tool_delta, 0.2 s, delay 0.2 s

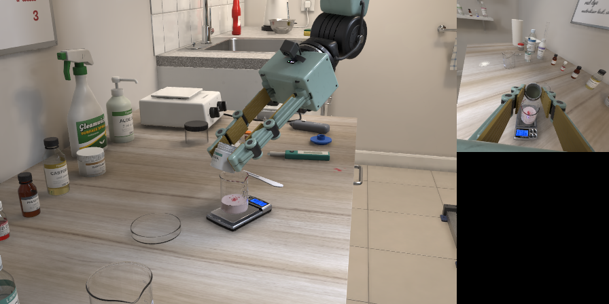R 0 273 752, -65 53 -54, -64 0 77, 44. Camera 404, 0 34 94, 100 1 0

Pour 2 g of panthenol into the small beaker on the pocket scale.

R499500501500507500494
